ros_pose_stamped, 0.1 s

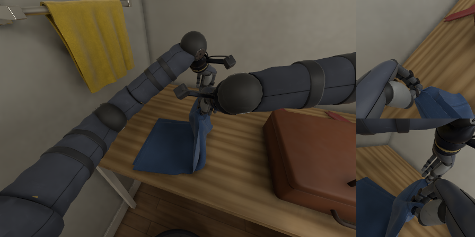R 486 -40 999, 20 11 -97, 98 4 20, 0, tips 14 48 121, 22 58 127, 3 55 125, -12 49 122, -28 50 109. L 620 -61 1001, 2 -1 -100, -87 49 -3, 0, tips 14 -47 121, 22 -54 126, 5 -55 125, -13 -49 122, -28 -51 110. Base. Head 6 43. Camera 133 8 1297, 73 7 -68, 10 -100 0
right_pose: {position: {x: 0.4855, y: -0.0395, z: 0.9992}, orientation: {x: 0.685, y: 0.720, z: 0.109, w: 0.034}}
right_gripper: {position: 0.0000}
right_thumb: {thumb_x: 0.0145, thumb_y: 0.0482, thumb_z: 0.1212}
right_index: {index_x: 0.0224, index_y: 0.0580, index_z: 0.1269}
right_middle: {middle_x: 0.0027, middle_y: 0.0548, middle_z: 0.1247}
right_ring: {ring_x: -0.0123, ring_y: 0.0489, ring_z: 0.1219}
right_little: {little_x: -0.0278, little_y: 0.0504, little_z: 0.1093}
left_pose: {position: {x: 0.6200, y: -0.0611, z: 1.0005}, orientation: {x: -0.504, y: 0.864, z: -0.011, w: 0.007}}
left_gripper: {position: 0.0000}
left_thumb: {thumb_x: 0.0141, thumb_y: -0.0470, thumb_z: 0.1210}
left_index: {index_x: 0.0218, index_y: -0.0543, index_z: 0.1256}
left_middle: {middle_x: 0.0052, middle_y: -0.0551, middle_z: 0.1249}
left_ring: {ring_x: -0.0130, ring_y: -0.0490, ring_z: 0.1220}
left_little: {little_x: -0.0280, little_y: -0.0508, little_z: 0.1096}
base: {forward: 0.0000, left: 0.0000, turn_left: 0.000}
head: {pan: 0.098, tilt: 0.752}

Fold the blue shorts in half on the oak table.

right_pose: {position: {x: 0.4863, y: -0.0355, z: 0.9961}, orientation: {x: 0.685, y: 0.720, z: 0.109, w: 0.034}}
right_thumb: {thumb_x: 0.0208, thumb_y: 0.0802, thumb_z: 0.1004}
right_index: {index_x: 0.0188, index_y: 0.0295, index_z: 0.1132}
right_middle: {middle_x: 0.0044, middle_y: 0.0437, middle_z: 0.1188}
right_ring: {ring_x: -0.0123, ring_y: 0.0494, ring_z: 0.1219}
right_little: {little_x: -0.0276, little_y: 0.0512, little_z: 0.1093}
left_pose: {position: {x: 0.6209, y: -0.0581, z: 0.9973}, orientation: {x: -0.504, y: 0.864, z: -0.012, w: 0.007}}
left_thumb: {thumb_x: 0.0211, thumb_y: -0.0793, thumb_z: 0.1001}
left_index: {index_x: 0.0192, index_y: -0.0306, index_z: 0.1133}
left_middle: {middle_x: 0.0045, middle_y: -0.0440, middle_z: 0.1195}
left_ring: {ring_x: -0.0130, ring_y: -0.0488, ring_z: 0.1220}
left_little: {little_x: -0.0278, little_y: -0.0516, little_z: 0.1096}
